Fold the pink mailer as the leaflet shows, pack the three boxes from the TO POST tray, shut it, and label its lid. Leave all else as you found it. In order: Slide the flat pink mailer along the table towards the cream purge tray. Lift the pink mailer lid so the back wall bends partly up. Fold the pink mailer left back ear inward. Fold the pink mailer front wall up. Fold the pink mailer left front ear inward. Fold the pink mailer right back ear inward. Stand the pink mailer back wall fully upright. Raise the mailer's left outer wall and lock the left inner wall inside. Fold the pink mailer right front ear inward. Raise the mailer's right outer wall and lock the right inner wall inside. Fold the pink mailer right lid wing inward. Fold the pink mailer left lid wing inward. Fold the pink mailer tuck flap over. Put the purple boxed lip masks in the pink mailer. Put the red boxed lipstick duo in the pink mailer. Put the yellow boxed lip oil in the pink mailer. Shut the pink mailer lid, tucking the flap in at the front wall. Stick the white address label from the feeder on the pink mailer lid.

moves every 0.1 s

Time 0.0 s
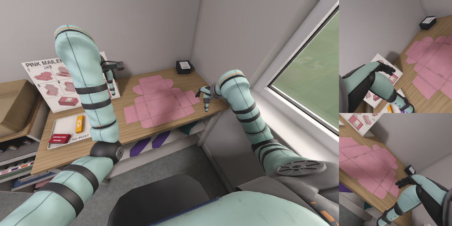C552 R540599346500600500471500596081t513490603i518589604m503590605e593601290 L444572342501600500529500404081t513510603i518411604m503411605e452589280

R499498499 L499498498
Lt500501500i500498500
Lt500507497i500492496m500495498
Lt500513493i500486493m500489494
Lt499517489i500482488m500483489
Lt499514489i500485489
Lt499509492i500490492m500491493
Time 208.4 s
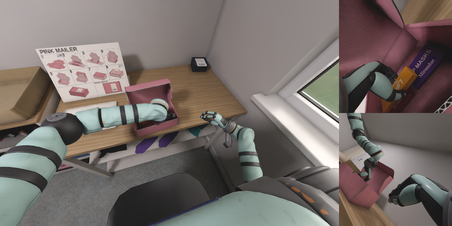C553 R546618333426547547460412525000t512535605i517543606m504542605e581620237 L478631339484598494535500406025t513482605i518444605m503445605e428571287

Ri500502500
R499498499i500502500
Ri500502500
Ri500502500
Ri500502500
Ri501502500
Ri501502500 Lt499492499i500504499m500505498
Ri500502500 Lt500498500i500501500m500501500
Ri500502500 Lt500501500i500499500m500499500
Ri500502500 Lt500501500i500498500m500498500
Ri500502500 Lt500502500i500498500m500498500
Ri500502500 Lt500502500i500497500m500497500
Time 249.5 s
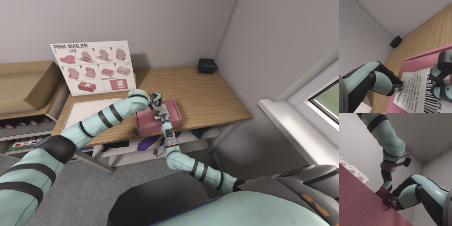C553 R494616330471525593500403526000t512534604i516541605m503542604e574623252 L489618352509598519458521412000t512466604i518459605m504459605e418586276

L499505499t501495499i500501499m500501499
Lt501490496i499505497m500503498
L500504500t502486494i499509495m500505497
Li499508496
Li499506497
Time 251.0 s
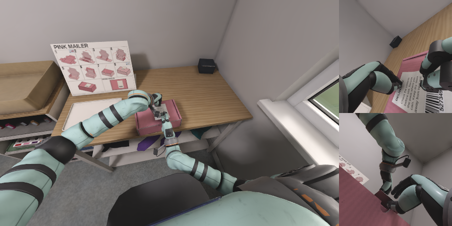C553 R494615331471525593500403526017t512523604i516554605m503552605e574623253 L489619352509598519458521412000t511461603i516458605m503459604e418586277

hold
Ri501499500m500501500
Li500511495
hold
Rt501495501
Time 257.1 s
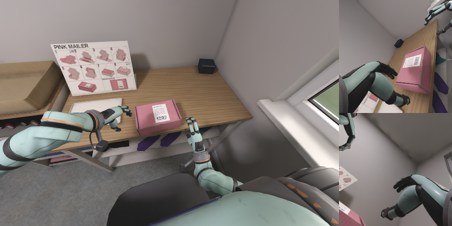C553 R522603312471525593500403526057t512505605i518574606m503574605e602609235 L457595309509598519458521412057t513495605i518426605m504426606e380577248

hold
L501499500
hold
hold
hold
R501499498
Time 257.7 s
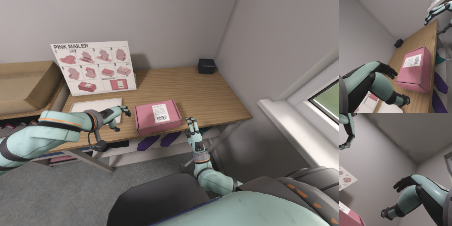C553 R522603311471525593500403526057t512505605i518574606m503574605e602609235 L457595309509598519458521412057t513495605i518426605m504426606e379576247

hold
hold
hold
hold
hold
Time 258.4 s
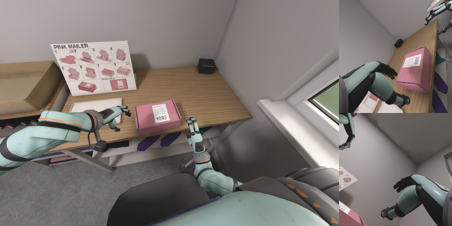C553 R522603311471525593500403526057t512505605i518574606m503574605e602609235 L457595309509598519458521412057t513495605i518426605m504426606e379576247

done
